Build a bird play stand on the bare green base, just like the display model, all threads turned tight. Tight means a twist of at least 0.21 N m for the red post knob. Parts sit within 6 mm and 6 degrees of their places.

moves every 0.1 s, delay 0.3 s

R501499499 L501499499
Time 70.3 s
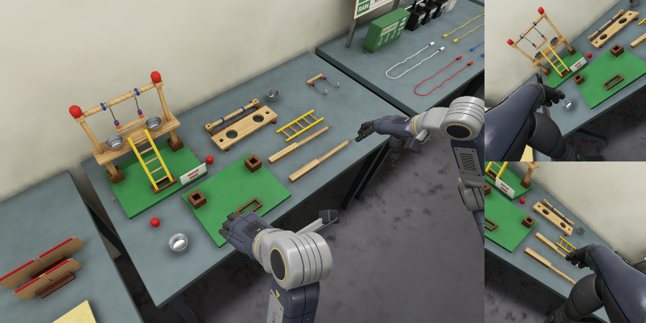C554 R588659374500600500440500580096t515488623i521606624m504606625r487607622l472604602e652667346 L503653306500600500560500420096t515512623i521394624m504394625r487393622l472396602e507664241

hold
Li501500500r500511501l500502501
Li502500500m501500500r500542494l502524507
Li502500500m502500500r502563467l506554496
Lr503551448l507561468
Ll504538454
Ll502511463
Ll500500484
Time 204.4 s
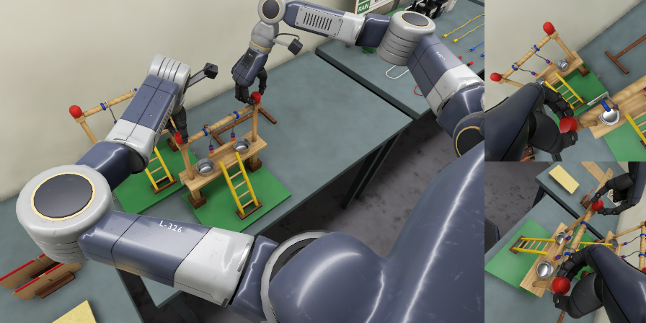C554 R505643412518597515423524441023t515525624i524563625m506564624r490543556l478542551e587592400 L456643375514597482560477423022t515474625i524439625m506435625r490457556l478458551e447578286

R504499503500553499500 Lt500500499m500499500
R504499501500553500500t502511498e514482501 L502499499501501500500t500499500
R503499500501553500500t503512497m500495498e507477499 Li500501500m500500499
R502499500500552500500e499476497 L500499498500502500500
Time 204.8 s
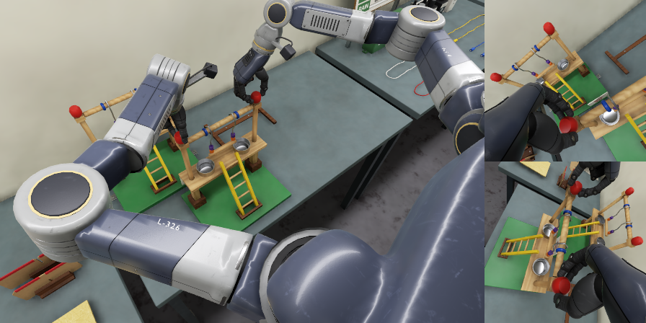C554 R505643412524597505406524478023t513525624i524563625m506564625r490543556l478542551e592589401 L456642375515597482560477423024t515476625i524438625m506434626r490457556l478458551e447577286

R501500500500549500500t502511497 L500499497499519500500
R502500500500548500500e486480495 L501500496498539500500t500498499e496515492
R502499499500547500500 L501500496499548500500t500497499e496519495
R502499500500547499500 L502500497500550500500i499503499m500502500e498521501
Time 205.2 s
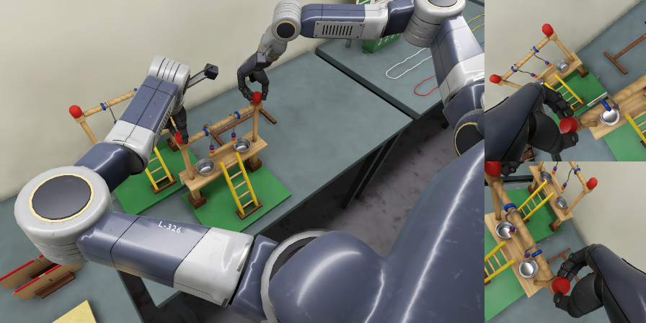C554 R506643412520597487417524551023t514526624i524564625m506565625r490543556l478542551e596580401 L456643375513597482555477420025t515476626i524437626m506434625r490457556l478458551e447578286

R502500499500547499500 L501500498500551500500
R503499499500548499500e474496493 L502500499500553500500t499496499i499504499e502520515
R503499499500549500500 L502500498500554500500t498496499i499505499m500502500
R503500499500551500500e471502492 L502500498500556500500e510510529
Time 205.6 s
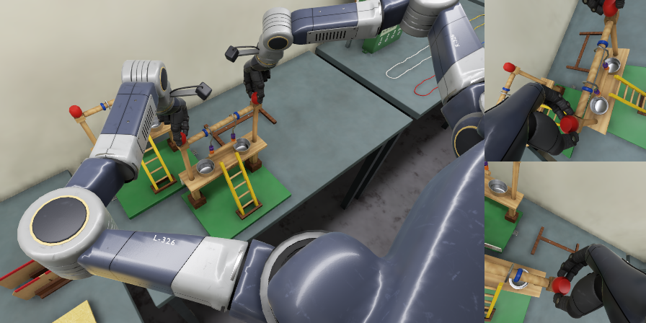C554 R506643412507597477470524592024t514525624i524564625m506564625r490543556l478542551e590573398 L456643374498597476489476403026t516476625i524436626m506435625r490457556l478458551e445585283

R503500498499552500500 L502500497499558500500
R502499498500553500500e471509491 L502500497499559500500t499495499i499506498m500503499
R502499498500553500500 L502500497500559500500
R502500497500553500500e475514491 L502500498500559500500t499494499e522493536
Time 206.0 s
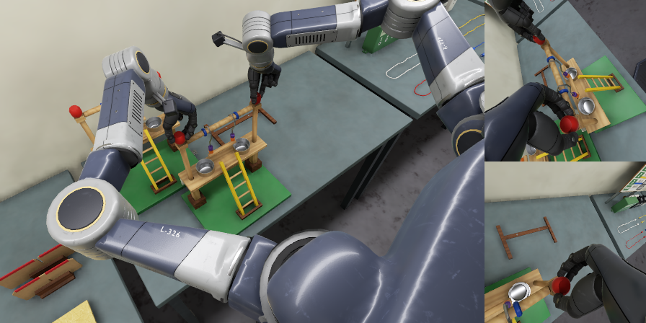C554 R506643412490597479541524588024t514525624i524564625m506564624r490543556l478542551e579572395 L456643374481597486422476442025t515476625i524436626m506435625r490457556l478458551e448592291

R502500497500548501500t502508498i499497499m500496499 L502500498500553501500t499500500i500498499m500496500
R501500497500529501500t501502500i500499500m500499500 L502499498500532501500t499499499i500493499m500493500r500501502l501502503
R501499498499510500500t500499500i500501500m500501500 L501499498499512501500i499492499m500492500r500502506l500502505
Rt500498500i500502500m500503500 L501499499499502500500i499493500r500501504l500501504
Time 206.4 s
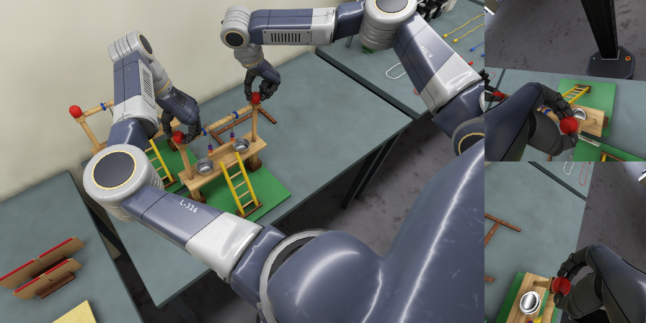C554 R506643412477597495594524524024t514525624i524564625m506565625r490543556l478542551e567577391 L456643374478597508408477531026t515477625i524437625m506436625r490457556l478458551e456591308

R501500499500494501500t500497500i500504500m500504500 L501499499500494500500t501501500i500496501m500498501r500503504l500500502
R500500500500473501500t500497500e507492502 L501500499501472500500r500502504l500500502
R501499501500453500500t500499500m500502500 L501500500500451501500m500501500e485505477
R501498500500445500500i500503500m500502500r500499502l500499502 L501499500500442500500i500501500
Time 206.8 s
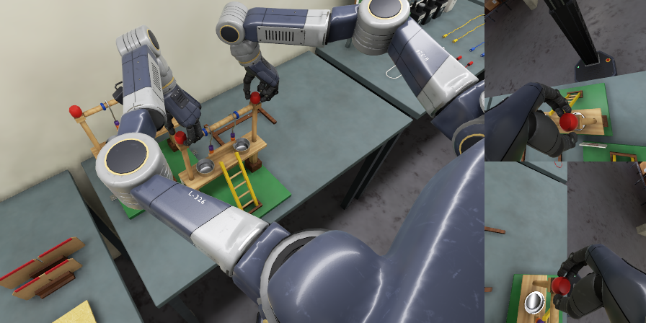C554 R506643412477597496596524517028t514523624i524565625m506567625r490543556l478542551e566578391 L456643374479597509411477540032t514476624i523429624m506428625r490459561l478460555e458590310

R500499500500444501500t501501500r500499503e524492509 L501499499501441500500t500501500r500499502l501500502e482503468
R500499500500443501500m500502500r500499503l500498505 L501499500501440500500
R500499500501444500500r500499506e527496508 L501499500501441500500e488496470
R500500500501446500500i500501500 L501499500501443499500l500500501
